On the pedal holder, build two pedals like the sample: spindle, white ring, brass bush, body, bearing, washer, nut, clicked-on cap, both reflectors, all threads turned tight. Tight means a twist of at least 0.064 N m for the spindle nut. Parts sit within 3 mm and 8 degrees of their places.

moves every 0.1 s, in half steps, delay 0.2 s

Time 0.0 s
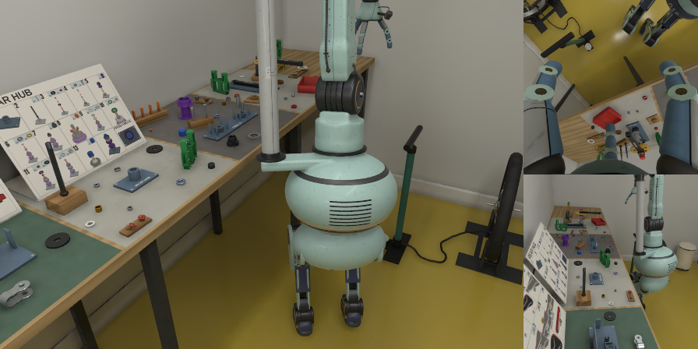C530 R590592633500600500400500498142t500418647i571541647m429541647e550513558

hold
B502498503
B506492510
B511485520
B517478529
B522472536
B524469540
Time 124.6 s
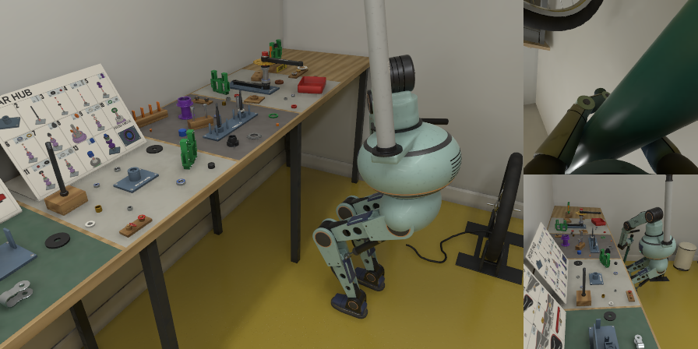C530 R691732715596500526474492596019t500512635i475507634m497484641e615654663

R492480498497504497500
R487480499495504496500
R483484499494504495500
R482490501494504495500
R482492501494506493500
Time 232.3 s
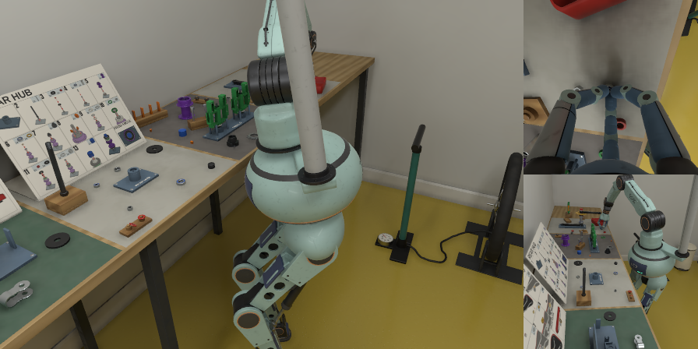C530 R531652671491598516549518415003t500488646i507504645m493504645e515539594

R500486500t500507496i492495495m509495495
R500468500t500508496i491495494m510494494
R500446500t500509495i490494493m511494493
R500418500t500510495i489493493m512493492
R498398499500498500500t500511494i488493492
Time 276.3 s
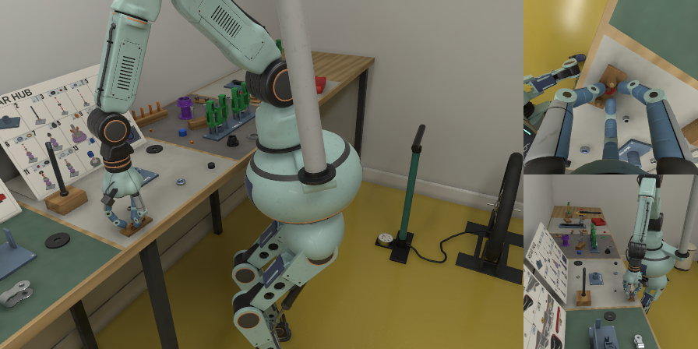C530 R413651459500600500416500554019t500484647i517510648m486509647e449514485

Rt500505500i495497500m505497500
Rt500505500i495497500m505497500
Rt500505500i495497500m505497500
Rt500505499i495497499m506496499
Rt500501500i494497499
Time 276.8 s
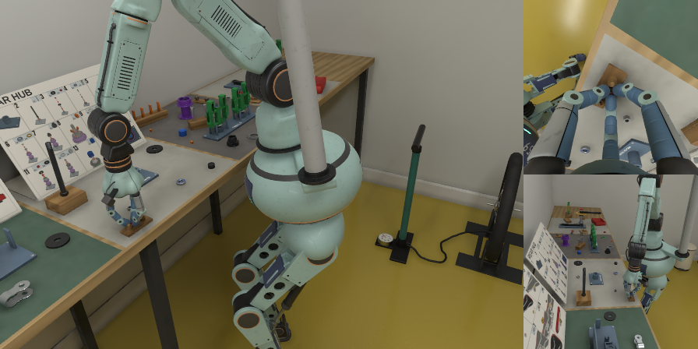C530 R414651459500600500416500554004t500491647i510506647m491505648e449514485

Rt500507496i491495494m510495494
Rt500513492i483491488m517491488
Rt500518489i478487483m522488483
Ri478487484
hold
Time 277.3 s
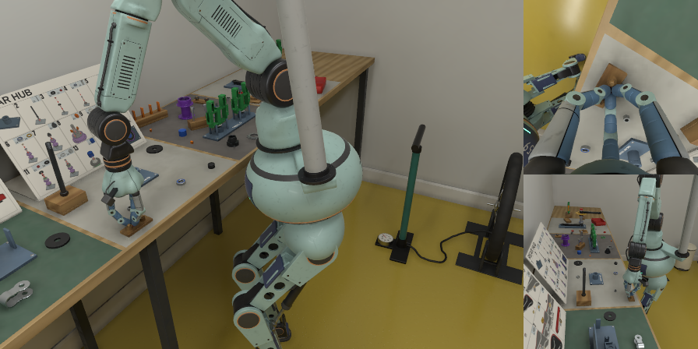C530 R414650459500600500416500554003t500491647i509505648m492505648e449513485

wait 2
R500502500
hold
R500500500
R500498500
R500494500
R500490500
R500488500
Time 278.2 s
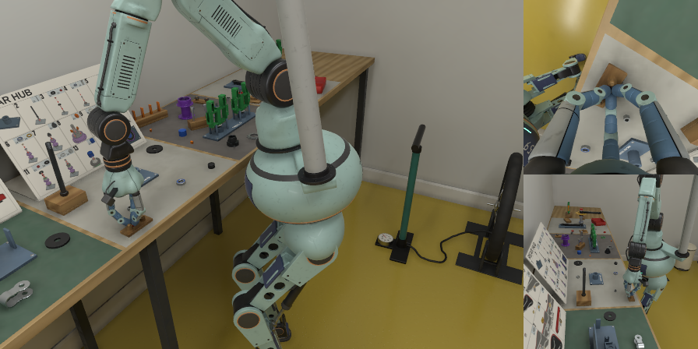C530 R414650459500600500416500554003t500491647i509505648m492505648e450513485

R500482500
R500464500
R500446500
R499422506500502500500
R496406518500506500500
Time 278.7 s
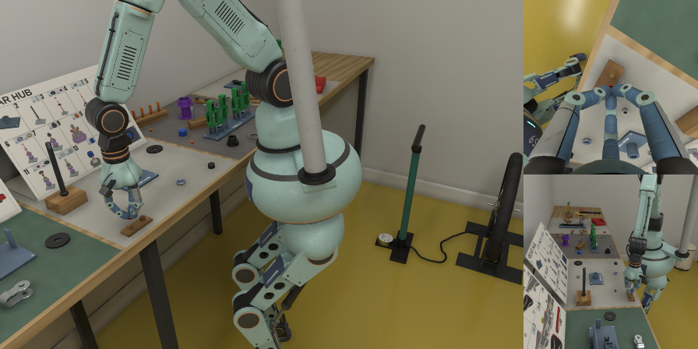C530 R414642459500600500416500554003t500491647i509505648m492505648e454509488

R492414551498516499500
R487436584498524499500
R487458609497530501500
R489472618497534501500
R495482621497534501500
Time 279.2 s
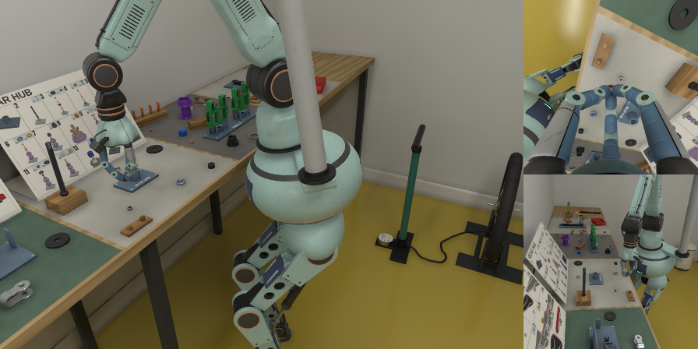C530 R412622475499600498426501567003t500491647i509505648m492505648e468498502

R499486621497534501500
R504486621497536501500
R509486623498538499500
R514488621498536499500
R520488619498536499500
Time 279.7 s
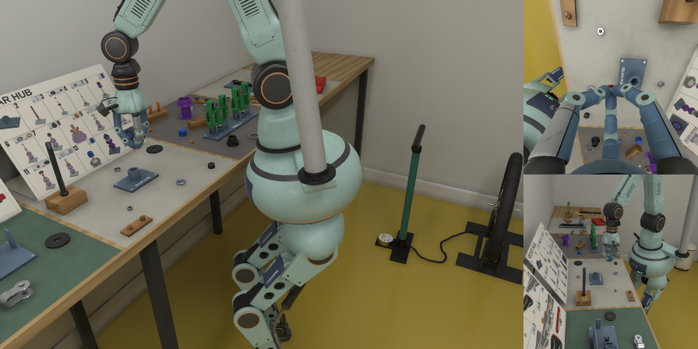C530 R412617508497600494452504588003t500491647i509505648m492505648e476495511

R524486619498536499500
R530486620496538498500
R536488618496538498500
R541488616496536498500
R545488613498536499500
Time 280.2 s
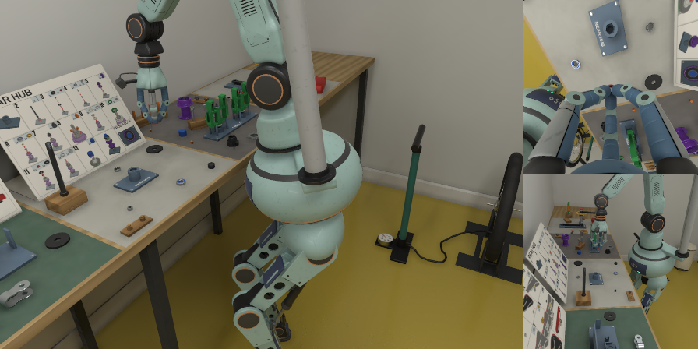C530 R420614540495599490485509598003t500491647i509505648m492505648e480493516

R551488614497536497500
R557494610497536497500
R560502607497536497500
R564506605495536496500
R569510603495534496500
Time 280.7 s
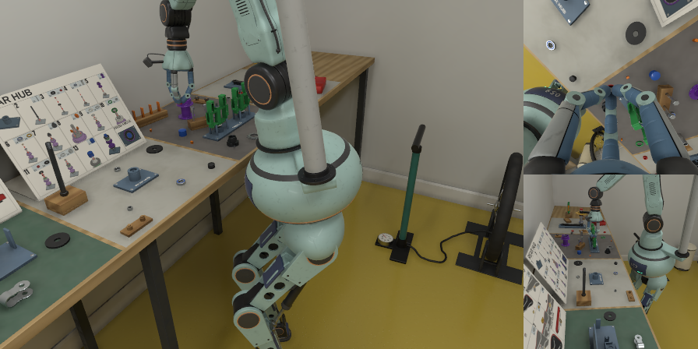C530 R434611569492599488518513597003t500491647i509505648m492505648e479494523

R571514599495532496500
R571516590495532496500
R559516572497526497500
R545514554499520497500
R524508529
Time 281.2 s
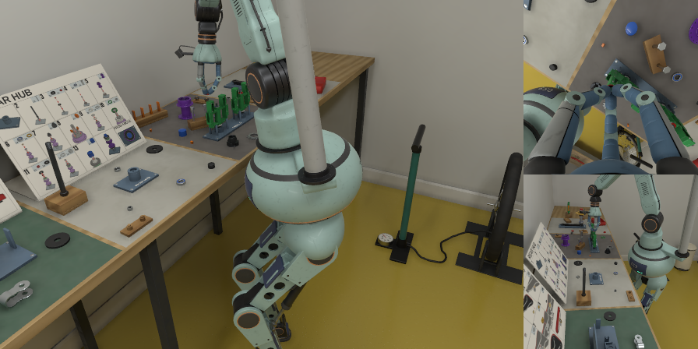C530 R452614593491598485546518587003t500491647i509505648m492505648e479498539

hold
R500500500501500498500
hold
R500504500
R502518501
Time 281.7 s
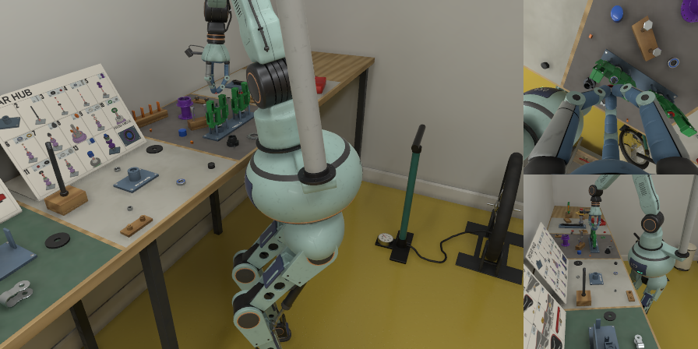C530 R455615597491598485550517585003t500491647i509505648m492505648e479499541

R502532501
R502536501
R502534501
R500526500
R500520500
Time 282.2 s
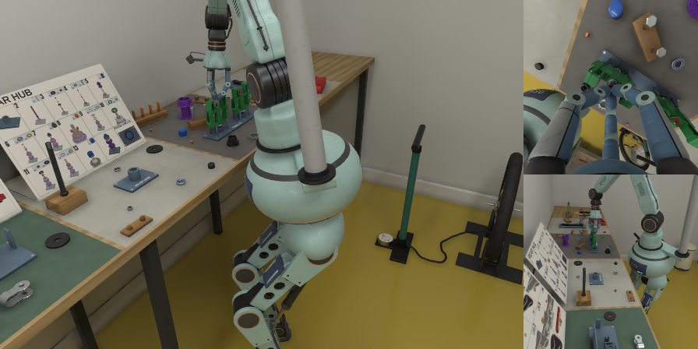C530 R456622597491598485550517585003t500491647i509505648m492505648e477501546

R500516500
R500514500
hold
hold
R502504501
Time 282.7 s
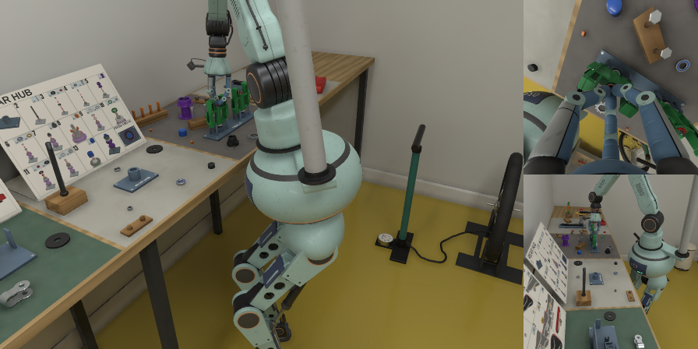C530 R456626597491598485549517585003t500491647i509505648m492505648e476502548

R501504503t500512493i484491489m516490489
R501504503t500502497i494497495m505497495
R502498501t500496500i502501499m496501499
R500474500t500495500i503502499m495502499
R495444496t500493500i505503500m493504500
R477428474501500498500t500493500i506504500m494504500
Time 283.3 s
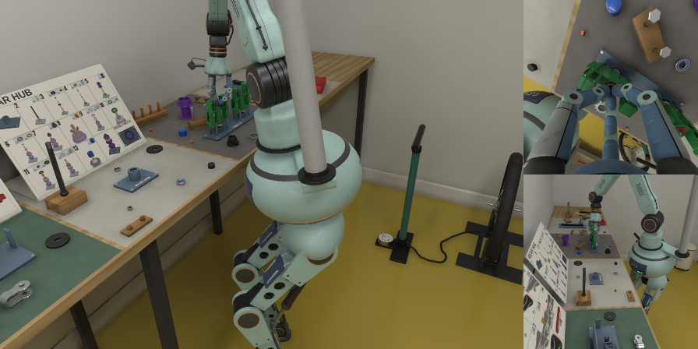C530 R456624597491598485549517585007t500488647i510506646m490505646e477501547

R455428446t500496500
R433452421503500497500
R425478406503500497500
R426500397503500499500
R430512395503500499500
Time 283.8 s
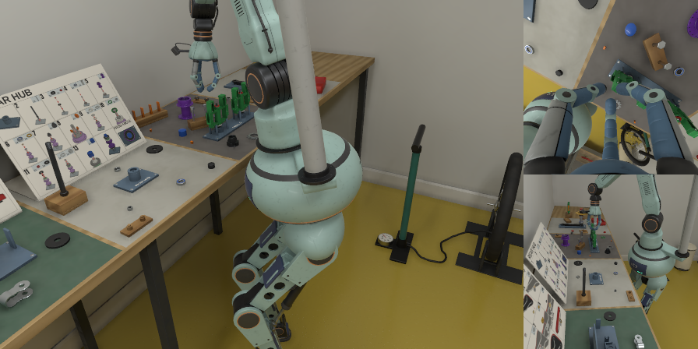C530 R443610582493599488550514586020t500482647i516509646m485509646e479495528

R433518392503500499500
R436520391503500499500
R439520388503500499500
R445520386503500499500
R450518384503500499500
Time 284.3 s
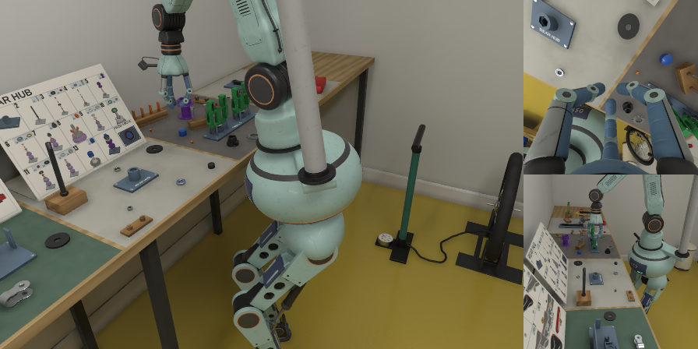C530 R425614553495600492550509586020t500482647i516509646m484509646e479494518

R454518381503500499500
R459520380501500498500
R463520379501500498500
R468520379503500499500
R471520376503500499500
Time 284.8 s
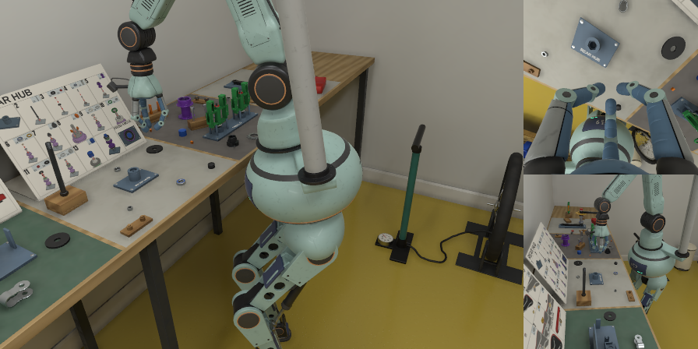C530 R413619521498600496550505586020t500482647i516509646m484509646e475495513

R477522373503500497500
R481526374
R486538383501500498500
R490550398501500498500
R493556429
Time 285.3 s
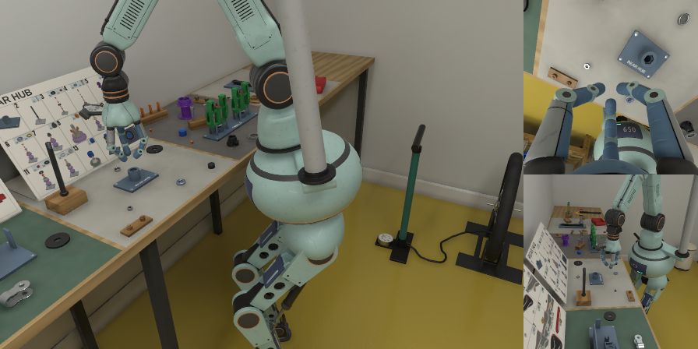C530 R407625488500600500550500586020t500482647i516509646m484509646e464500504

R498554462500502500500
R500534485
hold
hold
hold
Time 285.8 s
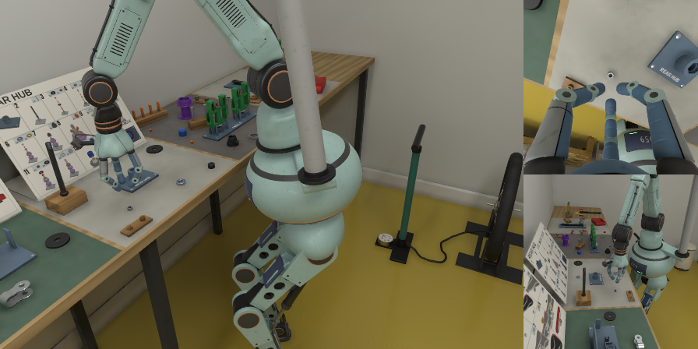C530 R406635478500600501551499586020t500482647i516509646m484509646e456505498

R500526500500494500500
R500554500500490500500
R500568500498492499500
R502568501
R502556501
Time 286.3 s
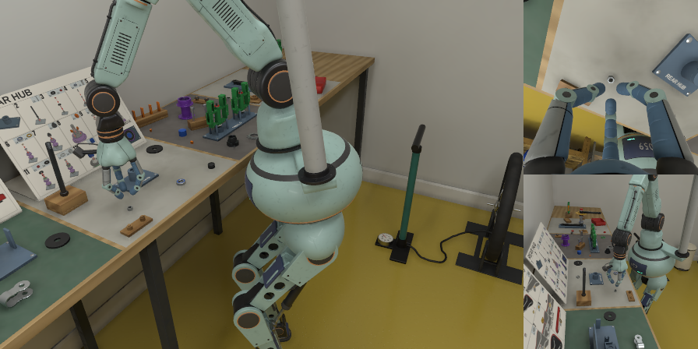C530 R406645478501600500547500588020t500482647i516509646m484509646e450510496

R500538500
R500518500
hold
R502504501t500504501i497498501m503498501
hold
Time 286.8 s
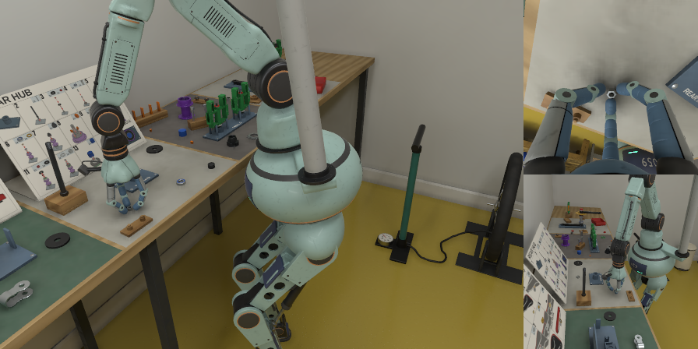C530 R406653478500600499546500589020t500483646i516509646m485509646e444515494

Rt500505500m504498500
Rt500506500i495497500m505497500
Rt500506500i495497500m505497500
Rt500501500i498499500m502499500
Rt500503497i496498497m505497497
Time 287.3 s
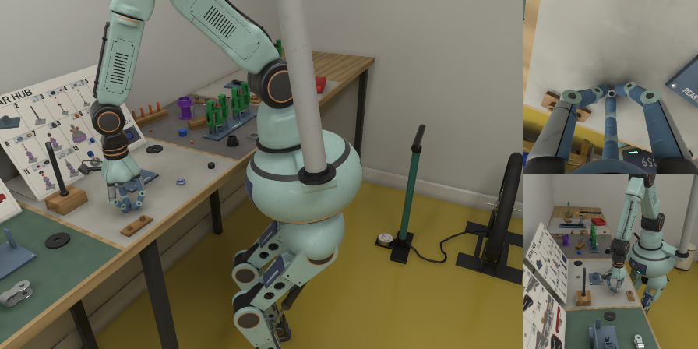C530 R406653478500600499546500589010t500488648i512507647m488507647e444514494

Rt500505496i493496495m507496495
hold
Rt500505498i494497497m506497497
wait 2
R500500500
R500494500
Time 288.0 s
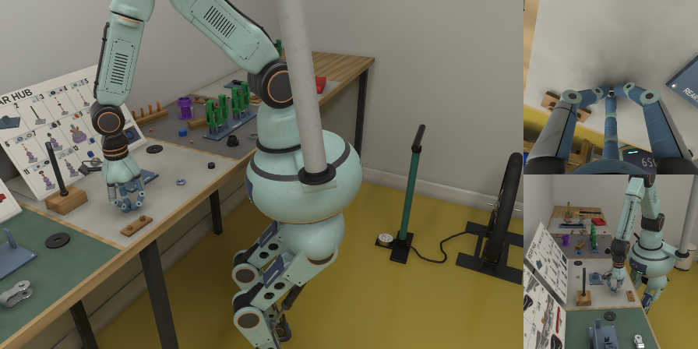C530 R406653478500600500546500589009t500489646i512507646m489507646e444515494

R500472500
R500446500
R500418500
R502400505
R501398531500498500500
